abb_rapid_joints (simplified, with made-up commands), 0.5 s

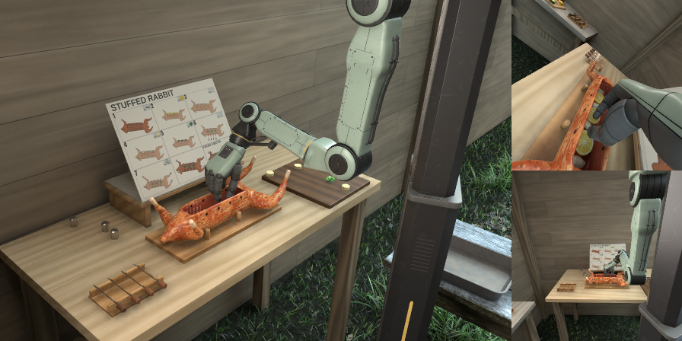R joints 24 -2 103 37 -96 -82, 456 -34 86, 3 -1 -100, 45 89 0, 7, tips 19 38 149, 21 76 151, 8 53 85, -13 49 77. Torso joints 831. Base. Camera -15 1236 839, 25 -86 -44, -95 -30 4
MoveAbsJ [24.3,-2.4,103.5,37.2,-95.8,-82.5], v10, fine, tool0;
g_MoveTo 7.4;
Set_thumb [19.0,37.6,148.8];
Set_index [20.7,75.7,150.9];
Set_middle [7.9,52.5,84.9];
Set_ring [-13.4,48.7,76.6];
Set_torso [831.2];
Set_base [0.0,0.0,0.0];

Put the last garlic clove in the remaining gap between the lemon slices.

MoveAbsJ [24.1,-1.3,110.7,38.0,-102.4,-77.2], v150, fine, tool0;
g_MoveTo 5.6;
Set_thumb [18.9,37.8,148.8];
Set_index [20.8,73.8,149.9];
Set_middle [7.9,52.4,89.5];
Set_ring [-13.4,48.7,79.5];
Set_base [0.2,0.0,0.0];
